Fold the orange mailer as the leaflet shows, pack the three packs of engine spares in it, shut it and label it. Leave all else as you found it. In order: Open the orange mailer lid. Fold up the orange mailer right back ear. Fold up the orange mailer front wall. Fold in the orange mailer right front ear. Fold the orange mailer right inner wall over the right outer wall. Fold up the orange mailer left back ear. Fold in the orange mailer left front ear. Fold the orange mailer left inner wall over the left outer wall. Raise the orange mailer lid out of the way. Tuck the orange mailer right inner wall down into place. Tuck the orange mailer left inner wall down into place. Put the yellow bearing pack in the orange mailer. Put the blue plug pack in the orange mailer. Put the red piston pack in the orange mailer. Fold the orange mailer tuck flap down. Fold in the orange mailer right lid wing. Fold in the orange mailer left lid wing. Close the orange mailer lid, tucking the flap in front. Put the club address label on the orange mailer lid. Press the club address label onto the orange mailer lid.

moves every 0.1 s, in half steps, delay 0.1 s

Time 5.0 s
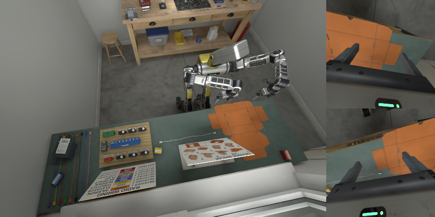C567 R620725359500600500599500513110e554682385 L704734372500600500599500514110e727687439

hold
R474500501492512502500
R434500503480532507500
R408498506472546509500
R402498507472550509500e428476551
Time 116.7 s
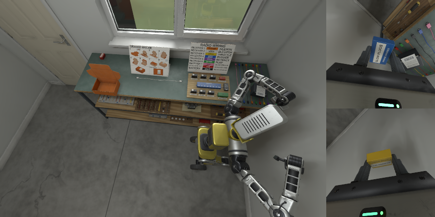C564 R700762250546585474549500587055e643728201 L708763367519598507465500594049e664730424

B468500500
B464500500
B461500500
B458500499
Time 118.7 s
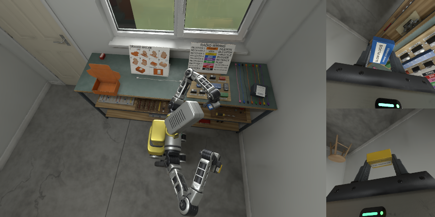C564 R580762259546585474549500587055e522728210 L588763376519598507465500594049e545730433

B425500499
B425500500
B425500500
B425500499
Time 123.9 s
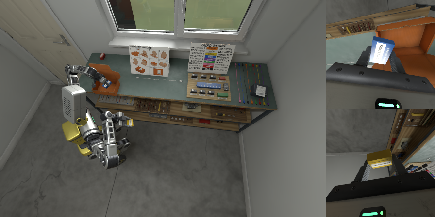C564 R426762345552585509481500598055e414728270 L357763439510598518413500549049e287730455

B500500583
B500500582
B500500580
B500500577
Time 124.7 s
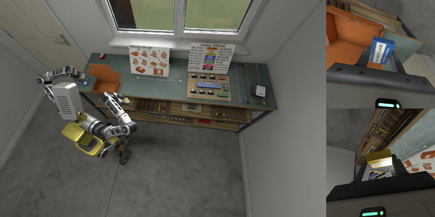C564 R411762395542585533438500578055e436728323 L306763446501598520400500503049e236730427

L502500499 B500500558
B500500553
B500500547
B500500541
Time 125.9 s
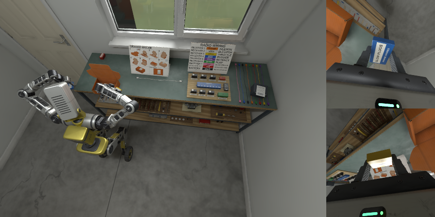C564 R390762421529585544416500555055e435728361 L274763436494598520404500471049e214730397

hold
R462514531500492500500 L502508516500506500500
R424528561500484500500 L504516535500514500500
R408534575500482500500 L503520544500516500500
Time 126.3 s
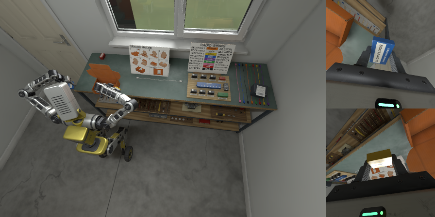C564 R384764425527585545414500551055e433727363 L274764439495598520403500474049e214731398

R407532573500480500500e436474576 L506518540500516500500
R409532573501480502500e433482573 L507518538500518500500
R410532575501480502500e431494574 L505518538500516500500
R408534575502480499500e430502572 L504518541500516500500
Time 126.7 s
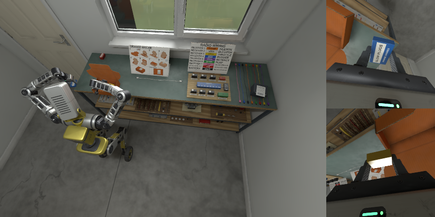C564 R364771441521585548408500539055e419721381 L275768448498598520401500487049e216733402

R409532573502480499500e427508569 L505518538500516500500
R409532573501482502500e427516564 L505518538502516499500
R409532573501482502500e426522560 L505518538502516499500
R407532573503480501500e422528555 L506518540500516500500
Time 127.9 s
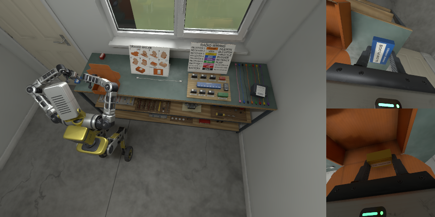C564 R330784468508585552401500514055e389729406 L277775463502598521400500508049e220736409

R501536504
R500572506
R501588508
R500586506
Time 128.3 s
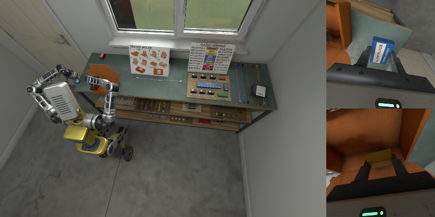C564 R330794469508585552401500515055e389732408 L277775463502598520400500508049e220736409

R499566503
R500542500500500500512
R500520500
hold
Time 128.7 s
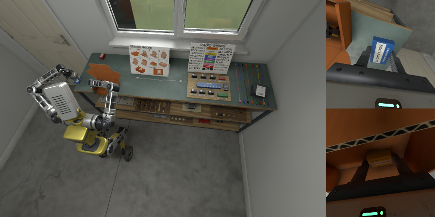C564 R330807470508585552401500515067e388738411 L277775463502598520400500508049e220736409

hold
R502492499
R501458496
R500422494
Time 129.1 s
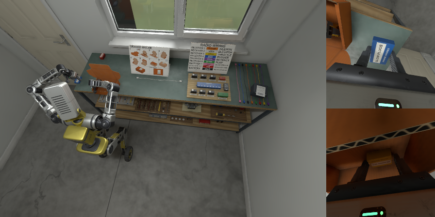C564 R330806470508585552401500515067e388738411 L277775463502598520400500508049e220736409

R499406492e502456476
R504410488500504500513e503456473
R539430467500518500500e526458465
R579452442500534500500
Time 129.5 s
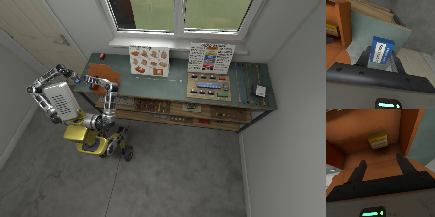C564 R331786467509585552402500517080e389730406 L277775463502598520400500508049e220736409

R596462430500540500500
R597466427500542500500 L508500497501502502500
R597466427499544498500 L547508490
R597464427499544498500e553474441 L591518480500504500500e550478527
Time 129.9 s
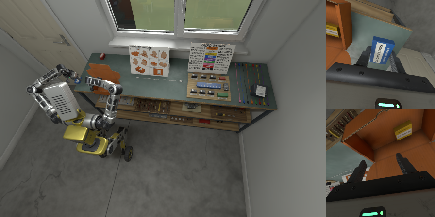C564 R352778452524585547411500545080e401722396 L279775462501598521400500508049e220736409

R599464426500544500500e554478436 L610522476500504500500e565476532
R597464427500542500500e556486436 L612522475500504500500e572480534
R597466427497542499500e554494436 L612522475500504500500e578484534
R597466425497544499500e553500434 L610522476500504500500e583486530
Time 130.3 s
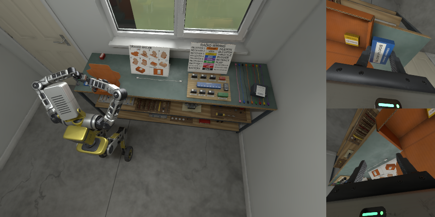C564 R373769436537585538429499571080e414718382 L303780457502598520401499512049e233732416

R597464425500544500500e550506433 L610522476501506497500e588490526
R590466430500540500500e547510436 L605528478e584496521
R555480457497526499500 L564550490500502500500
R518494485 L520576503
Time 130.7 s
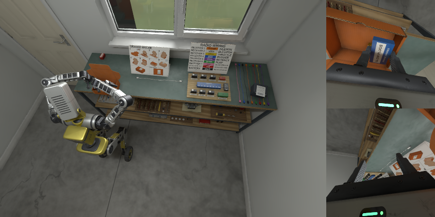C564 R392762421546585525453499588080e425719368 L326786452503598521401500515049e252729422

L500590511
L498584507
L501564504
L501542502499500498512
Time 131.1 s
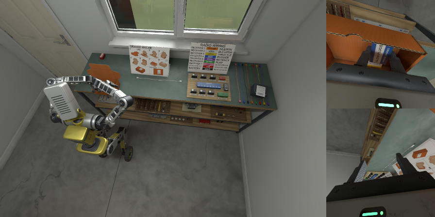C564 R393762420547585524455500589080e426719366 L326804453502598520401499515049e255736426

L500520500
hold
hold
L499492498
L499458496e498476488
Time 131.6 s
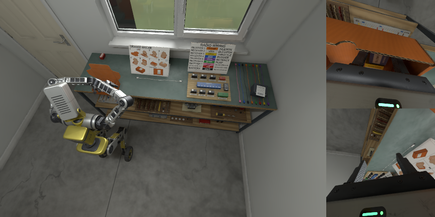C564 R393762420547585524455501589080e426719366 L326808453503598520401500515061e256739428

L498420494501500502519e494460479
L490402491503496501500e489456474
L474404488504490501500e478456469
L438420482510470503500
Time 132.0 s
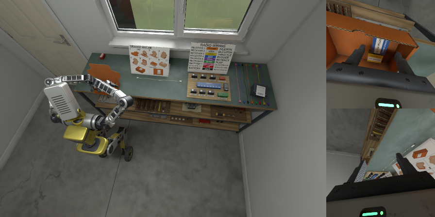C564 R393762420547585523455501589080e426719366 L326794452502598521401499513080e254732424

L404436475517450507500
L386444471522440507500
L383444470522438509500e437460437
L383444470520438510500e441466436
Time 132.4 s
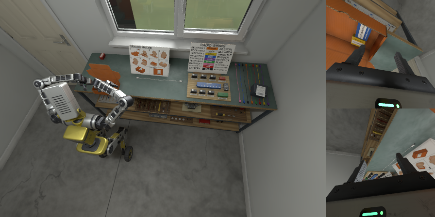C564 R393762420547585524455501589080e426719366 L307778447491595531402497481080e242723413

L380446468520438508500e443476435
L380446468522438507500
L389448469520444508500
L431468480511464507500
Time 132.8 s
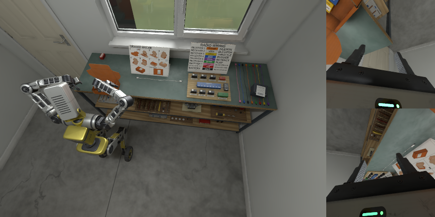C564 R393762420547585524455501589080e426719366 L281766440470588537421499439080e229718399

L475490494
R503500501
hold
hold
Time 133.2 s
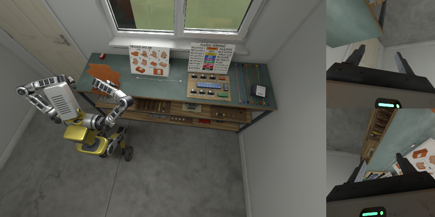C564 R393762420547585523455501589080e426719366 L273762438462585536431500427080e225718395

B500500497
B500500492
B501500486
B501500481
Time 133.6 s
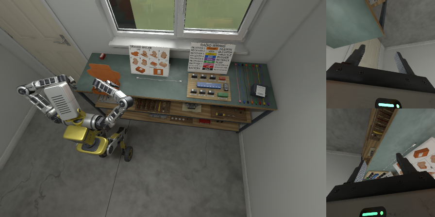C564 R394762419548585523456501590080e426719365 L274762439462585536430500428080e226718396

B501500475
L502500499 B501500470
B501500464
B501500459
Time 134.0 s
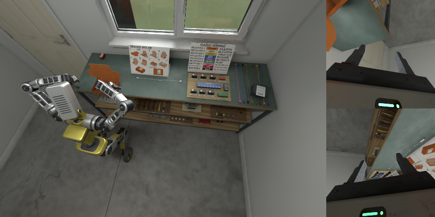C564 R400762413549585519464501593080e428719358 L283762442465585539425499434080e230717404

R501500497 B502500454
B502500450
B502500446
B502500441
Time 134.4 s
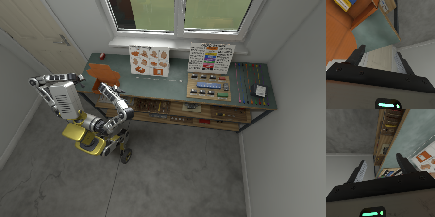C564 R410762401552585511478501597080e430719343 L298762447471585544416499446080e240717416

B502500437
R500500500500502500500 B503500433
L502500499 B503500430
B503499427
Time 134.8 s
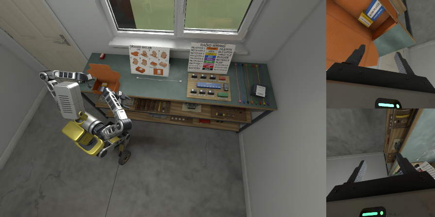C564 R421762383553585501498500600080e428719323 L320762450480585549407499464080e256717430

B502499424
B503500422
R500500500 B503500420
B503500418
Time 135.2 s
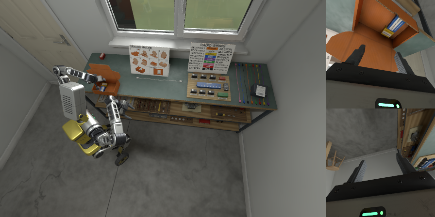C564 R428762359552585488521500598080e422719299 L346762448492585552401499486080e279717443

B503500416
R499500498 B503500416
B503500416
B503499415
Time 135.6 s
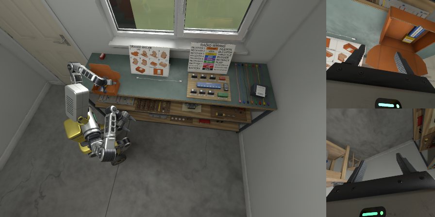C564 R430762332547585476546500589080e408719276 L373762439506585552401499512080e307717451

B503499415
B503500416
B503500417
B503500418
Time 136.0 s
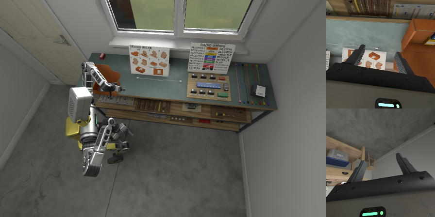C564 R424762305539585464567500574080e389719256 L397762423519585549407499537080e336717452

B503500420
B503500422
B503500424
B503500427
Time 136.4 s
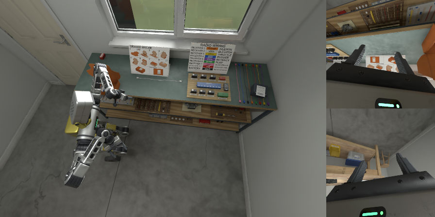C564 R413762281529585456583500556080e367719243 L415762403530585543419499558080e364717445

B502500431
B502499434
B502499437
B502500441
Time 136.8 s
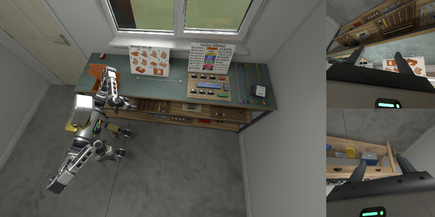C564 R398762264519585451593500537080e345719236 L426762382539585536433499574080e385717434

L501500502 B502500446
R501500502 L501500502499500498500 B502500451
L500500500 B502500455
B502500460
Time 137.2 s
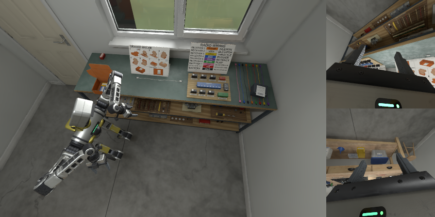C564 R386762253511585448598500522080e327719233 L432762365544585529446500584080e400717423

B501500465
L501500502 B501500471
B501500476
R503500501 B501500481
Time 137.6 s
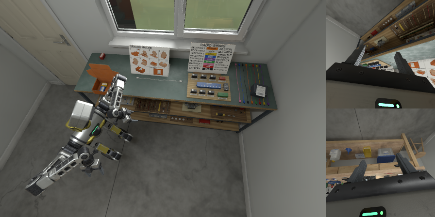C564 R376762247506585447599500512080e316719234 L434762354547585524455500589080e409717414

B500500487
R503500501500498500500 B500500493
R500498500 B499500499
B493500506
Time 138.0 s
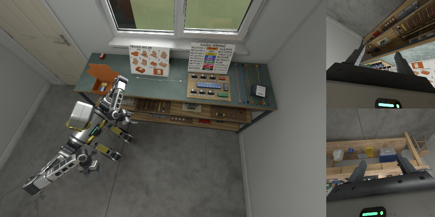C564 R374762245505585447600500509080e311719234 L434762350548585522458500591080e412717410

B482500514
L497498503 B471500521
R499498503 B462499528
R501500502 B454498535
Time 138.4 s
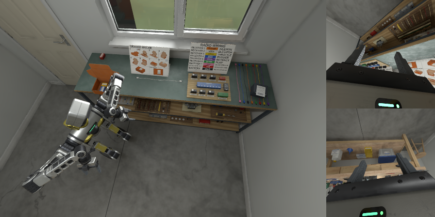C564 R370762252507585448599501514080e309719237 L426762360547585525453500588080e404718417

L498500501 B447498541
B441498545
L499500503 B437497549
B434497551
